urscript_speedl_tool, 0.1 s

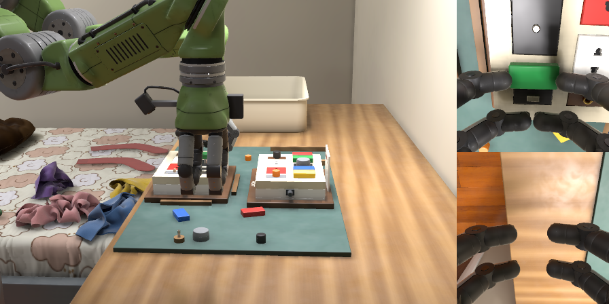R -36 281 812, 0 100 0, 8 0 100, 24, tips 18 -20 130, 18 20 130, -18 20 131, -18 -20 131. L -48 364 1310, 0 100 0, -100 0 8, 35, tips 18 26 131, 18 -25 131, -18 -9 125, -18 8 125. Base. Camera 430, 0 27 96, 100 2 0

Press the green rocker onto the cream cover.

speedl(in_tool([0.004, -0.001, -0.002, 0.00, 0.00, 0.00]), a=5) # right
rq_move(207) # right
set_thumb([0.000, 0.000, 0.000]) # right
set_index([0.000, 0.000, 0.000]) # right
set_middle([0.000, 0.000, 0.000]) # right
set_ring([0.000, 0.000, 0.000]) # right
speedl(in_tool([-0.002, -0.001, 0.027, 0.00, 0.00, 0.00]), a=5) # left
rq_move(215) # left
set_thumb([0.000, 0.016, 0.009]) # left
set_index([0.000, -0.024, 0.013]) # left
set_middle([0.000, -0.027, 0.011]) # left
set_ring([0.000, 0.026, 0.011]) # left
set_base([0.000, 0.000, 0.00])
